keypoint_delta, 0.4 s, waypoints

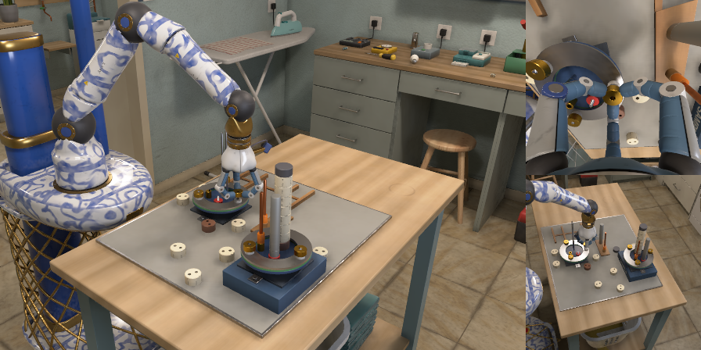R -56 636 1156, -2 100 7, 14 7 -99, 20, tips 0 -18 132, 16 9 132, -16 9 132. Base. Camera 1538, 1 45 90, 100 -1 0

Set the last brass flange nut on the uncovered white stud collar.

R500506501502500486497498515t500506496i492494494m508493494 B500500500
